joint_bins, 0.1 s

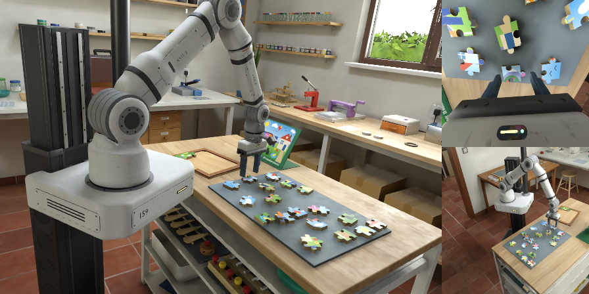R joints -73 44 107 0 30 91, 214 493 50, 0 -1 -100, -31 -95 1, 62. Torso joints 525. Base. Camera 617 -569 507, -42 85 -31, 88 47 8

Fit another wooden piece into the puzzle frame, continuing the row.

128 129 127 128 127 128 145 128 128 128 128
